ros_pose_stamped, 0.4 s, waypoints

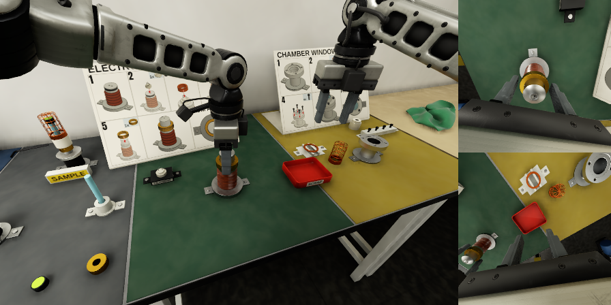R 567 -199 183, 0 0 -100, 0 -100 0, 46. L 499 43 94, 0 0 -100, 100 9 0, 64. Base. Head 5 37. Camera 127 7 395, 80 6 -60, 8 -100 0
right_pose: {position: {x: 0.5669, y: -0.1990, z: 0.1832}, orientation: {x: 1.000, y: 0.002, z: 0.001, w: 0.002}}
right_gripper: {position: 0.0462}
left_pose: {position: {x: 0.4991, y: 0.0432, z: 0.0943}, orientation: {x: 0.675, y: 0.737, z: 0.001, w: 0.001}}
left_gripper: {position: 0.0636}
base: {forward: 0.0000, left: 0.0000, turn_left: 0.000}
head: {pan: 0.080, tilt: 0.641}

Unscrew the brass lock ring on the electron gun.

right_pose: {position: {x: 0.5669, y: -0.1991, z: 0.1830}, orientation: {x: 1.000, y: 0.002, z: 0.001, w: 0.002}}
left_pose: {position: {x: 0.4988, y: 0.0423, z: 0.0934}, orientation: {x: 0.923, y: 0.384, z: 0.000, w: 0.001}}
base: {forward: -0.0001, left: 0.0000, turn_left: 0.000}
head: {pan: 0.078, tilt: 0.639}
